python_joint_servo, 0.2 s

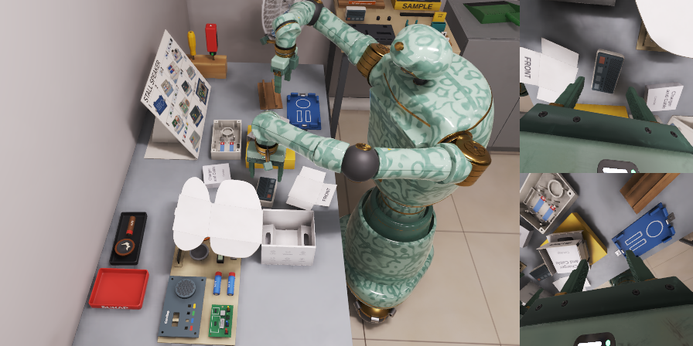R joints 127 72 -90 123 -119 132 -129, 400 -321 215, 1 0 -100, -71 -70 -1, 68. L joints 117 -1 -108 66 -98 95 -85, 557 -32 102, 0 0 -100, 87 -49 0, 76. Torso joints 231. Base. Camera 866 814 1126, -21 -63 -75, -95 32 1
right.servo_j([2.216, 1.251, -1.567, 2.155, -2.079, 2.300, -2.246])
right.gripper.move(0.068)
left.servo_j([2.037, -0.016, -1.891, 1.157, -1.712, 1.660, -1.489])
left.gripper.move(0.076)
torso.move(0.231)
base.move(0.000, 0.000, 0.000)

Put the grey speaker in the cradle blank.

right.servo_j([2.217, 1.252, -1.567, 2.156, -2.079, 2.301, -2.246])
left.servo_j([1.976, -0.016, -1.909, 1.163, -1.737, 1.601, -1.452])
